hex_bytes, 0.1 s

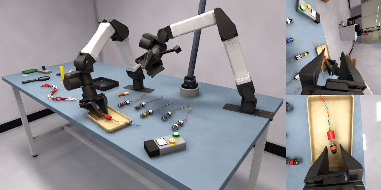R -195 409 806, 26 93 -27, -65 -4 -76, 38. L 15 220 796, -48 46 -75, -64 -77 -7, 50. Camera 1229, -2 37 93, 100 5 0

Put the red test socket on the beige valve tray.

8037DC7E68337FE8057F7800800800800800800561
